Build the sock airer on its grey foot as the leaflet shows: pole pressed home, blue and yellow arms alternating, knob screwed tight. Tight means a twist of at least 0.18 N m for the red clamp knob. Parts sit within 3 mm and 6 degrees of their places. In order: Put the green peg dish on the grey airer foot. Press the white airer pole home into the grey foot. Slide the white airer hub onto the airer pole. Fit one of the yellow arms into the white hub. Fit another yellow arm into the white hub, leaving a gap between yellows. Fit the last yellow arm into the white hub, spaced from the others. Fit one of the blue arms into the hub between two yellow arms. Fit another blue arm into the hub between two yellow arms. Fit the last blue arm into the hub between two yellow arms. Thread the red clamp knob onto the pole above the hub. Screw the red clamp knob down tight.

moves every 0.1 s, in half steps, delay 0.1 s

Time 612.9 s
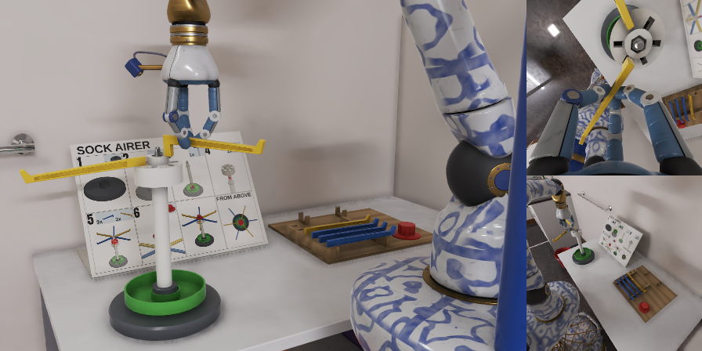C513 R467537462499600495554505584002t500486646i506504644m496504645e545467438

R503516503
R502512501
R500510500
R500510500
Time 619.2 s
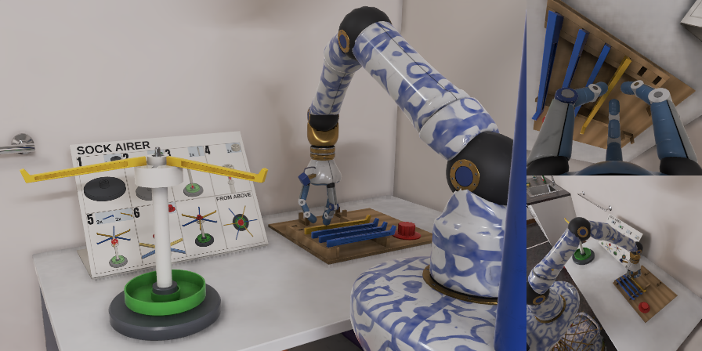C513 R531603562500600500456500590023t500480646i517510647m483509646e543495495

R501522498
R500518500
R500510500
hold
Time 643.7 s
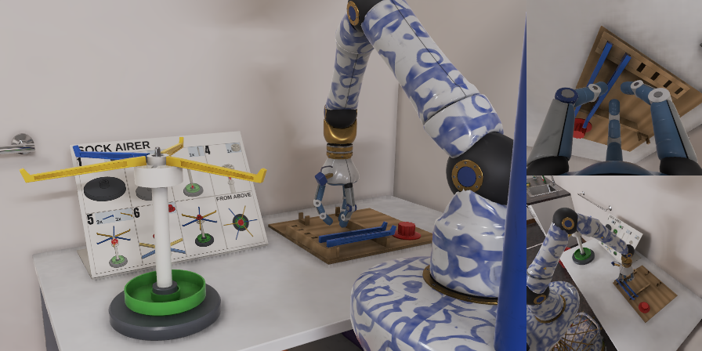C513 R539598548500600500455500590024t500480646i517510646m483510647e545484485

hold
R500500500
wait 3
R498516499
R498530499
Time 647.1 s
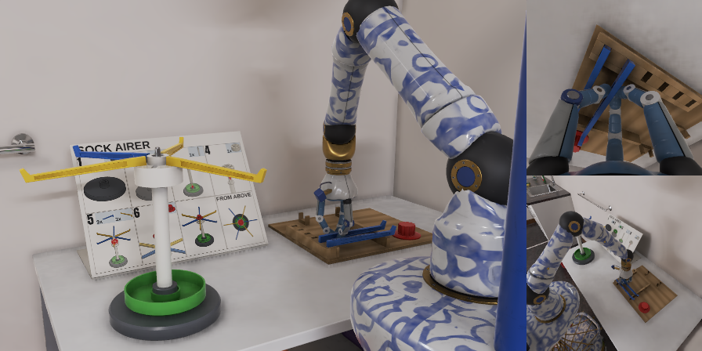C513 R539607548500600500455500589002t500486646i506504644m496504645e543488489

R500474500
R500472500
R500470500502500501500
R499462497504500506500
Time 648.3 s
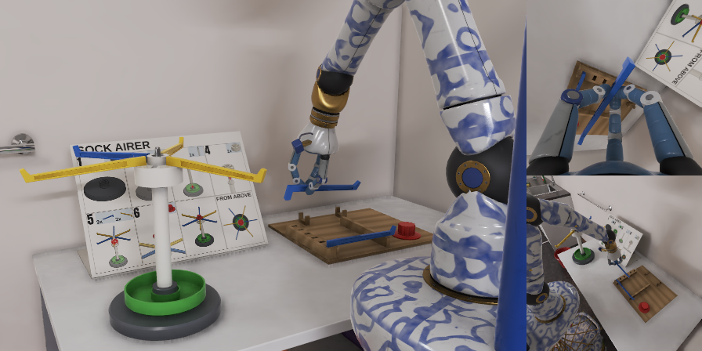C513 R517574534479596520458473587002t500486646i506504644m496504645e556467462

R412448430
R412448428
R413446427498500499500
R417444426497498497500
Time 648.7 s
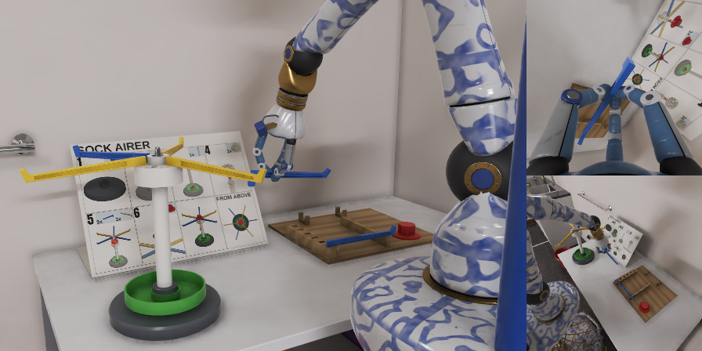C513 R496561516477595520458471586002t500486646i506504644m496504645e558464449

R420442425494498494500
R422440423489500490500
R425438422484500484500
R429438423481500481500
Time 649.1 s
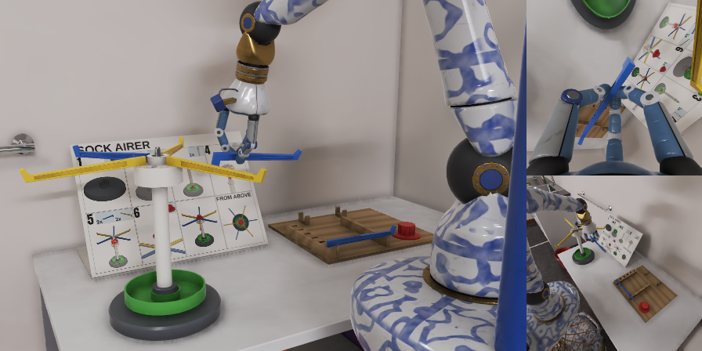C513 R482549501483597515456479587002t500486646i506504644m496504645e556464446

R434438425480500478500e435522497
R444442428480498478500
R457458439481498481500
R470478456484500484500
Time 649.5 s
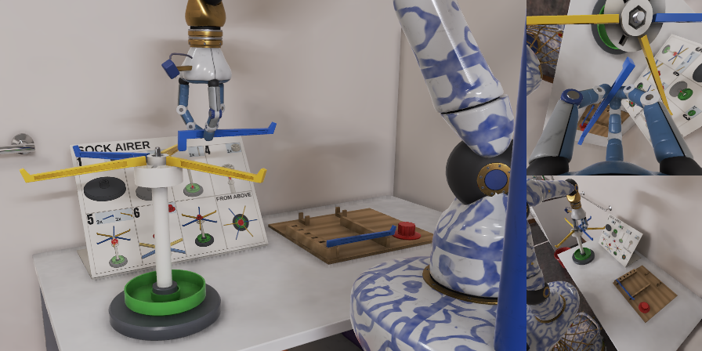C513 R469536484498600502454497589002t500486646i506504644m496504645e544468445

R484498478
R494514494
R500514500
R499508502498500499500
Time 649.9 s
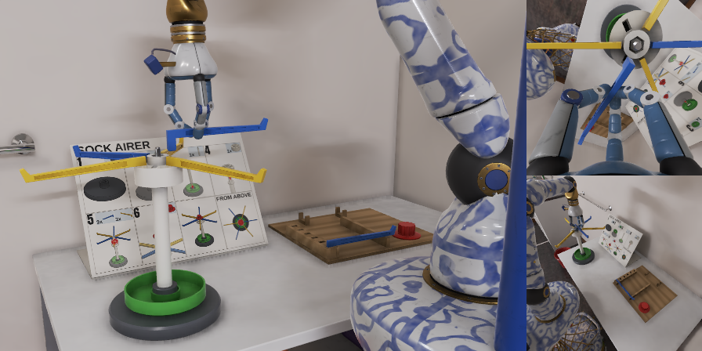C513 R466536480504600497454504589002t500486646i506504644m496504645e537471446

R500504500
hold
R502500501
hold
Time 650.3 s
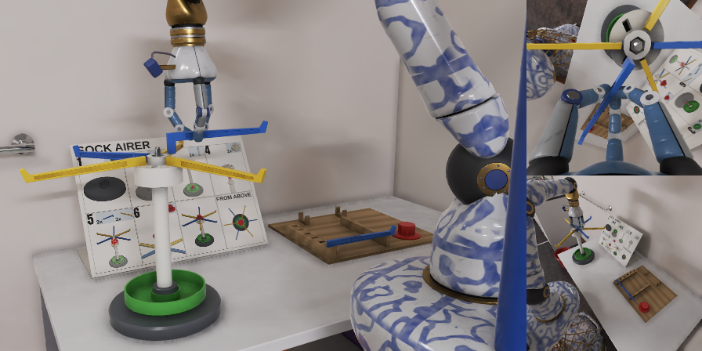C513 R466537480504600497454505589002t500486646i506504644m496504645e537471446

hold
hold
R504508501497500501500
R507514504
R505514504
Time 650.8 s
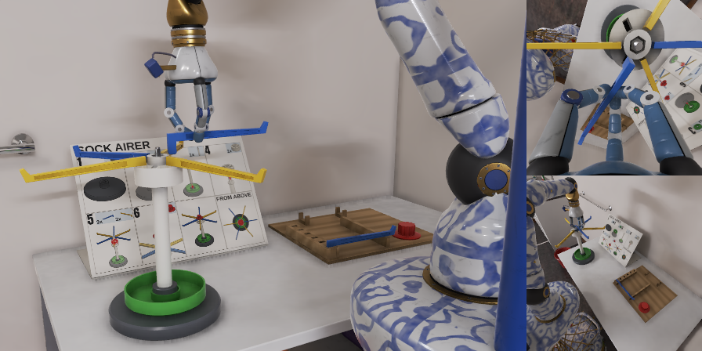C513 R467538480504600495454506589002t500486646i506504644m496504645e538471447

R502510501
R500510500
R500510500
R500514500
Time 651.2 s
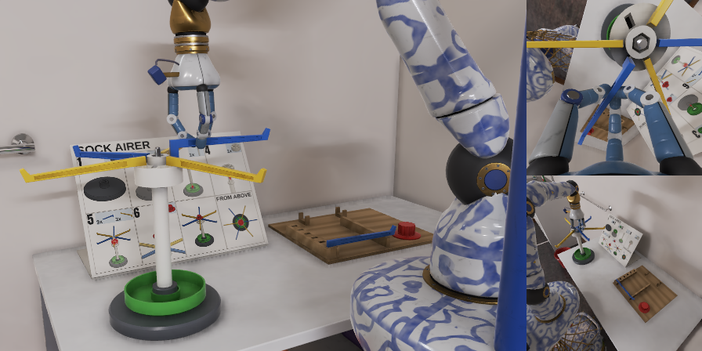C513 R467540480504600495454506589002t500486646i506504644m496504645e538471447

R500516500
R502518501
R502516501
R500514500
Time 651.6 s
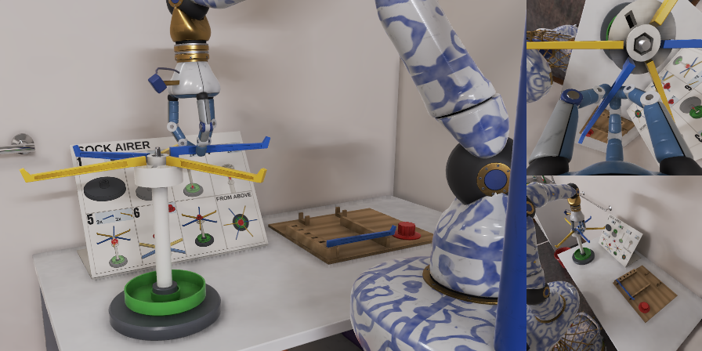C513 R467544480504600495454506589002t500486646i506504644m496504645e537471447

R500510500
hold
hold
hold
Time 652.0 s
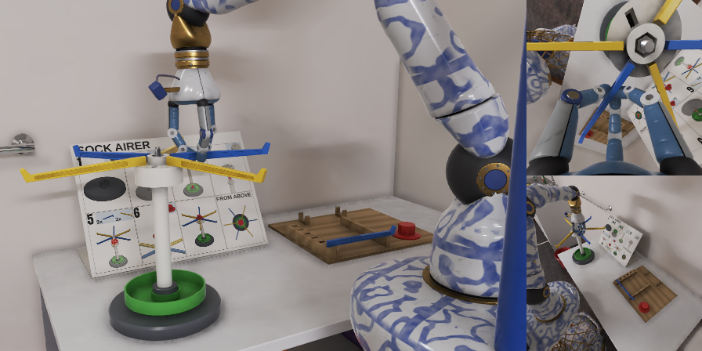C513 R467546480503600495454506589002t500486646i506504644m496504645e537471447

Rt500512494i486492491m514491490
Rt500501500i499500500m501500500
Rt500499500i501500500m499500500
Rt500499500i501500500m499501500
Rt500499499i501500499m499500499
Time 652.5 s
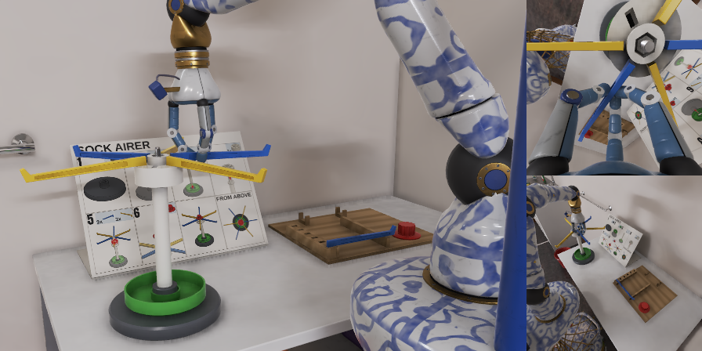C513 R467546480503600495454506589006t500484647i507505645m495505646e537471447

Rt500498499i502501499m498501499
Rt500494499i506503500m491504500
Rt500494500i507504502m490504501
R500500500t500497500i507503502
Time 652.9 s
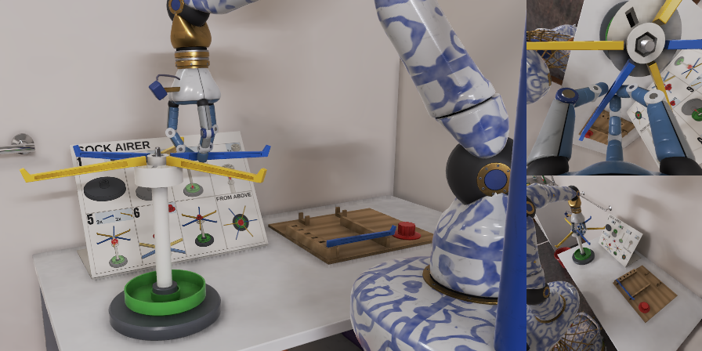C513 R467546480503600495454506589018t500479646i512508645m488508646e537471447

Rt500501501
Ri503501501m498501500
Rt500502500
Rm499500500
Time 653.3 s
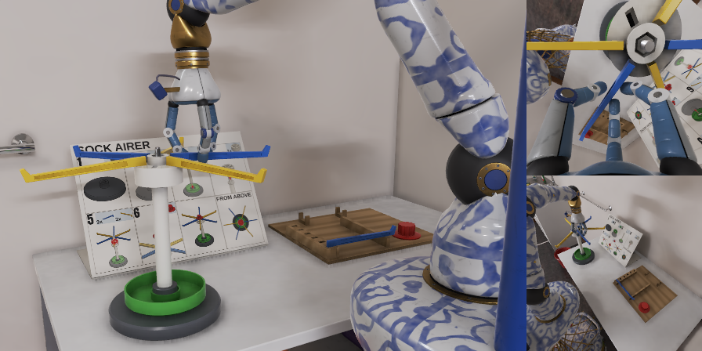C513 R467546480503600495454506589023t500480647i517510647m483510646e537471447

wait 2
R502470507503500503500
R506444521508500507500
R516454558518502516500
R528484594525502521500
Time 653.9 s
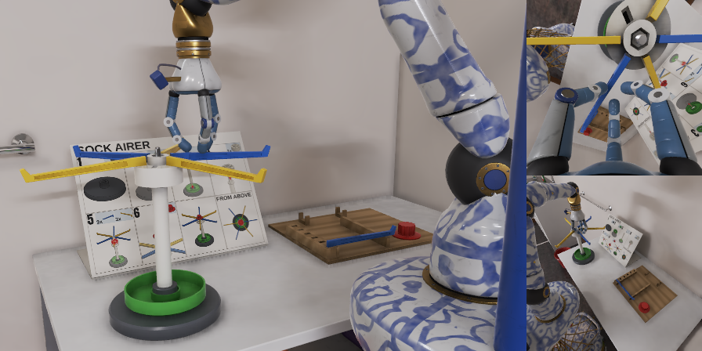C513 R468540483501600498454502589023t500480646i517510647m483510647e539470446

R541506611528500522500
R552520610528500522500
R563530601523500518500
R571536597521500513500
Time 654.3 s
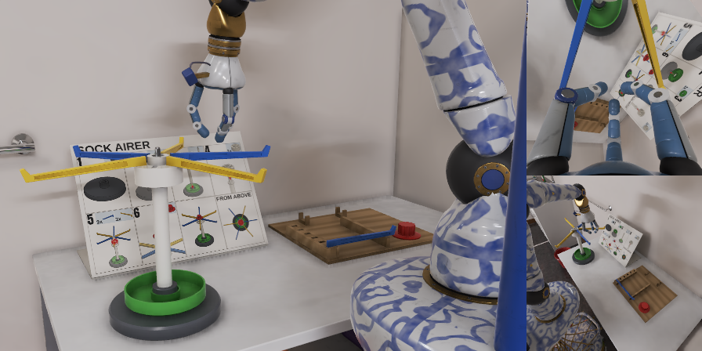C513 R475540505485597517456478587023t500480646i517510647m483510647e549466447

R578542589515500507500
R585546581509502503500
R592552571506502500500
R596554560505502497500
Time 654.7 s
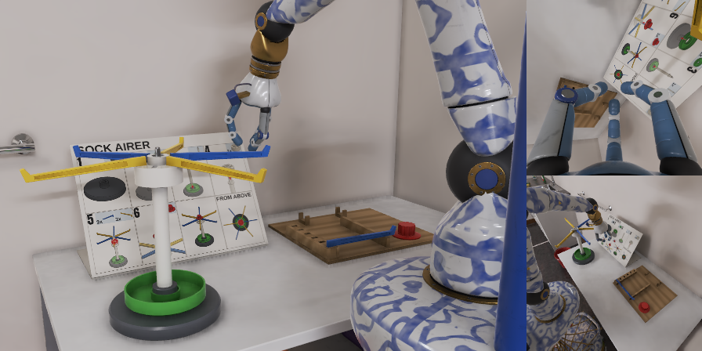C513 R490549525478594527458466584023t500480646i517510647m483510647e555465450

R599556550504502495500
R602560543503502492500
R601564532497502489500
R600568523492502485500
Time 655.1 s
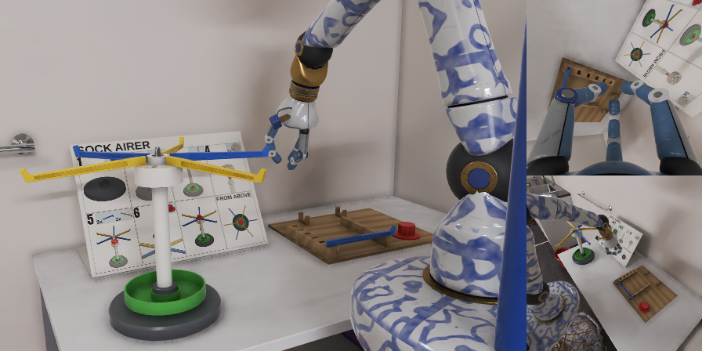C513 R512561537481594529458465584023t500480646i517510647m483510647e558465455

R596574515486502478500
R588580508484504473500e459528547
R575586504482504471500
R557586500480504470500
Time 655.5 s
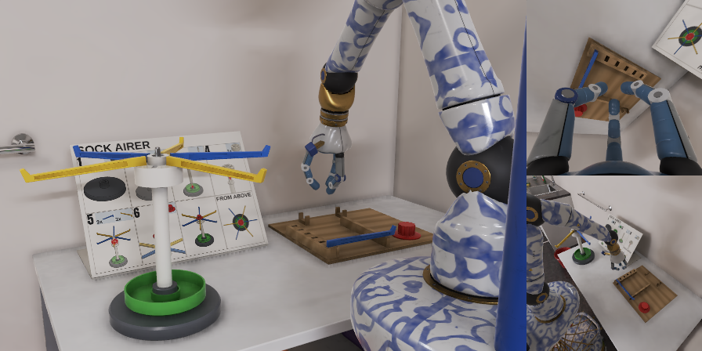C513 R533578540495598521456479587023t500480646i517510647m483510647e553469464

R536576499483504475500
R517562499487502481500
R506544500493500489500
R502528501
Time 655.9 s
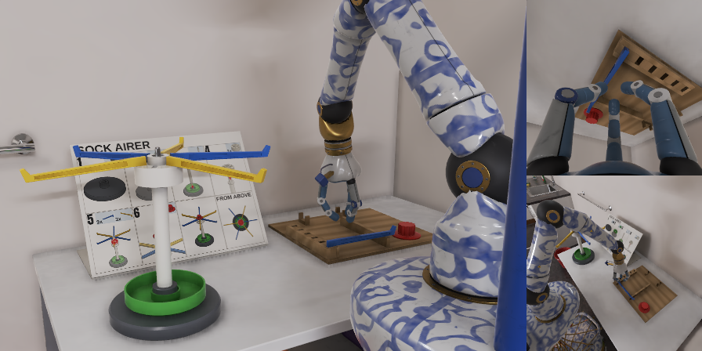C513 R542594540514599509455498589023t500480646i517510647m483510647e543478475

R501514498
R498506499
hold
R500500500
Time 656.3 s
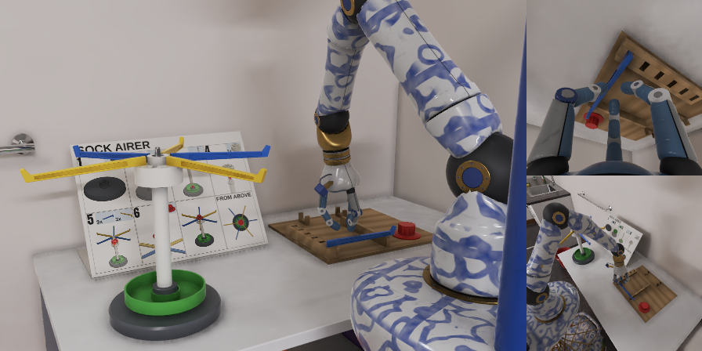C513 R542598540515599508455500589023t500480646i517510647m483510647e541481477

hold
R500500500
hold
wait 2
R501516498
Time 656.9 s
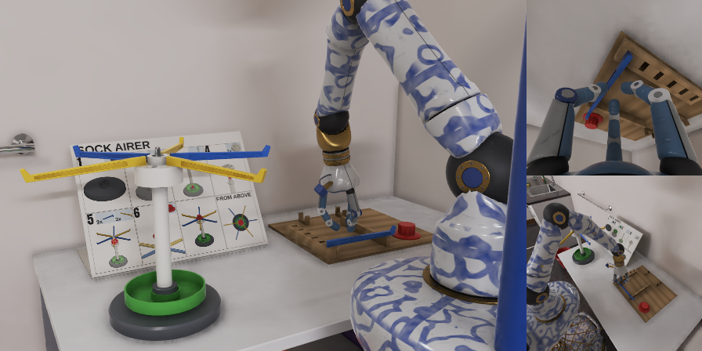C513 R542599540515599508455500589023t500480646i517510647m483510647e541481477

R499530497
R498530499
R500524500
R502520501
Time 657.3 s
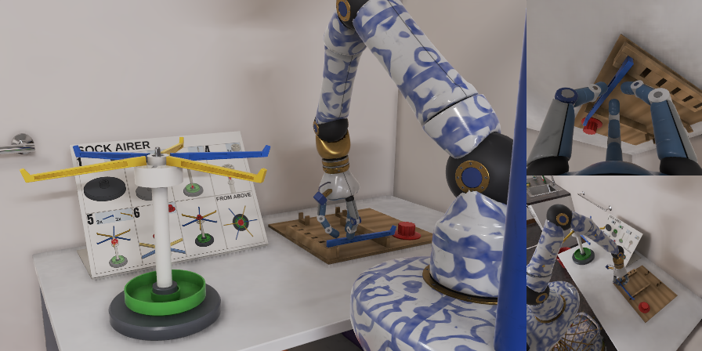C513 R542603540515599508455500589023t500480646i517510647m483510647e539483479

R500518500
hold
hold
R500500500
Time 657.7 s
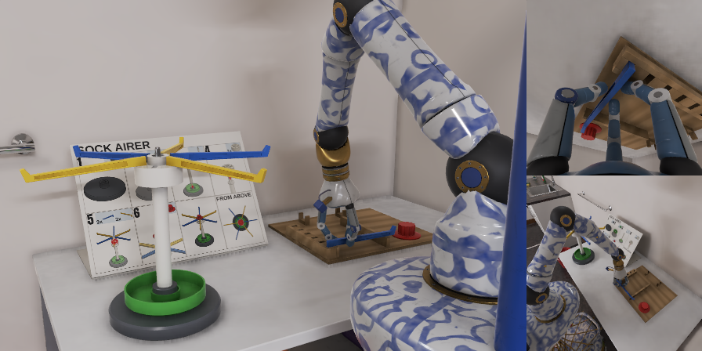C513 R542607540515599508455500589023t500480646i517510647m483510647e538485481

Rt500504500i496498500m504498500
hold
Rt500504500i495497500m504498500
Rt500504500i495497500m505497500
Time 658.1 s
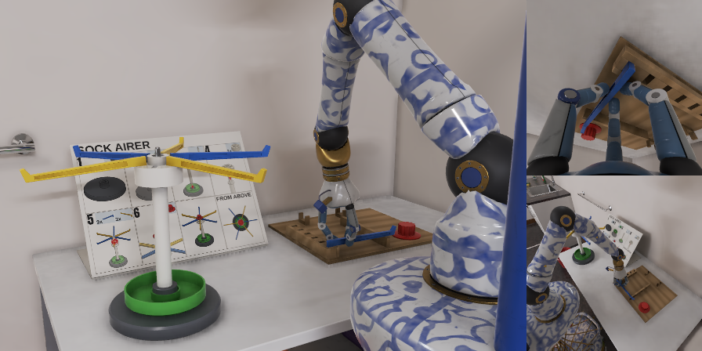C513 R542607540515599508455500589017t500483646i514508647m486508647e538485481

Rt500504500i495497500
Rt500501500i495497500m505497500
Rt500499500i499500500m505497500
Rm506496499
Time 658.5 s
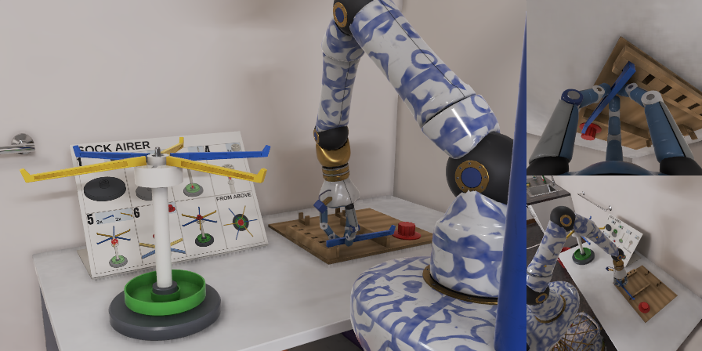C513 R542607540515599508455500589010t500485647i510506648m490506647e538485481

Ri501500499m506496499
Rt500506497i492495496m507495495
Rt500516492i481488488m516490488
Rt500524486i473484479m524485478
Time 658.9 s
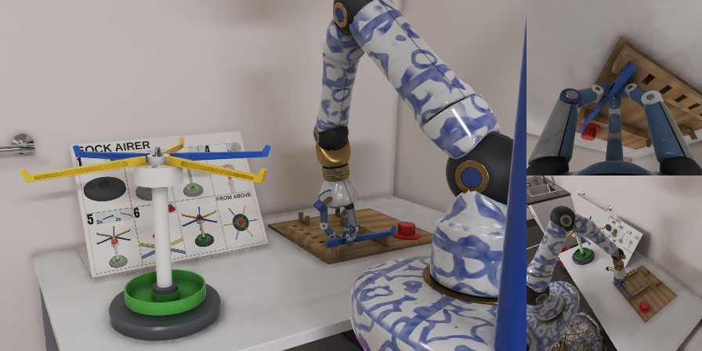C513 R542607540515599508455500589004t500485646i507504645m495504646e538485481

Rt500525485i473484477m526484477
Rt500524486m526484477
hold
hold
R500488500
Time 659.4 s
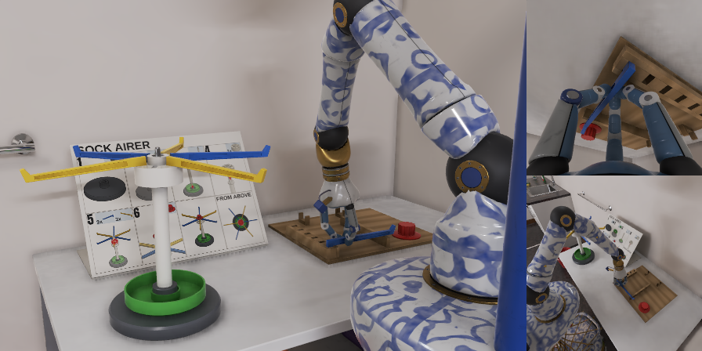C513 R542607540515599508455500589002t500486646i506504645m495504645e538485481

R500476500
R500470500
R500470500500502500500
R500464500503504503500
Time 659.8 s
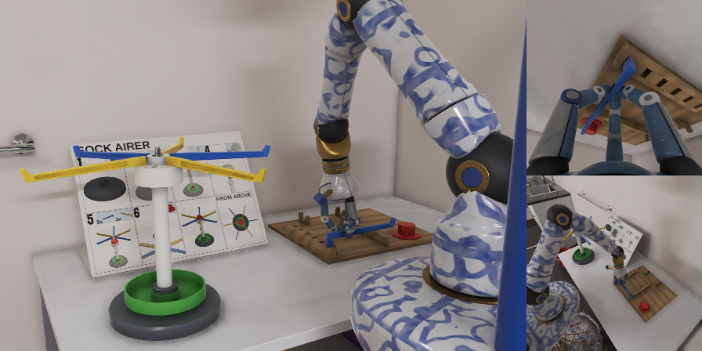C513 R542602540515599508455500589002t500486646i506504645m495504645e539483479

R501452498505510510500
R496430492506516519500
R490408486508524526500
R479390476511530531500
